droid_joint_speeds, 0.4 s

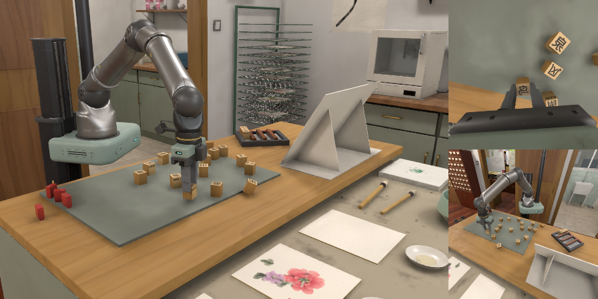R joints 28 51 -21 72 18 61 -41, 536 -404 55, 0 0 -100, 16 99 0, 27. Torso joints 511. Base. Camera 835 -1341 468, -21 93 -30, 98 22 1

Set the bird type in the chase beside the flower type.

[-0.16, -0.20, -0.13, 0.07, 0.02, 0.16, 0.14, 1.00, -0.001, 0.000, 0.000, 0.000]
